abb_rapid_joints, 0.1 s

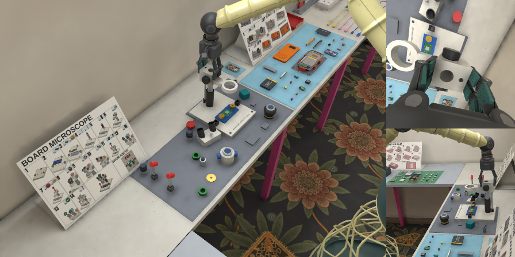R joints 133 34 18 77 -41 -64 -55, 857 -468 211, 0 0 -100, 89 -45 0, 65. Torso joints 578. Camera 677 793 1204, 13 -67 -73, -98 -20 0
MoveAbsJ [132.5,34.1,17.8,77.0,-40.8,-63.7,-55.3], vmax, fine, tool0;
g_MoveTo 64.9;
Set_torso [577.7];

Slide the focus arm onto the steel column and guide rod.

MoveAbsJ [132.4,34.1,17.8,77.1,-40.8,-63.5,-55.3], vmax, fine, tool0;
g_MoveTo 51.9;
